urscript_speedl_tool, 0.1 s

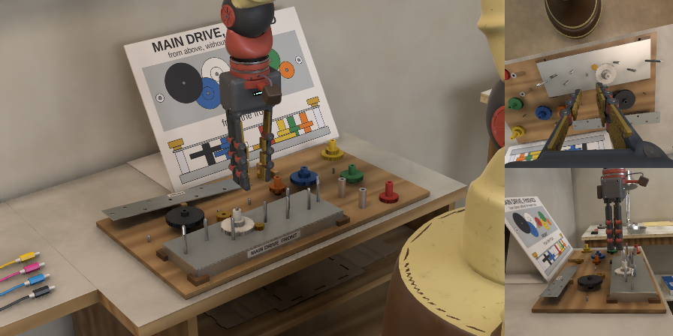R -20 615 1286, 0 100 0, -89 -1 -46, 31. Camera 732, -1 43 90, 100 3 0

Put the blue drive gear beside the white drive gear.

speedl(in_tool([-0.122, -0.230, 0.000, -0.02, 0.02, -0.43]), a=5)
rq_move(194)
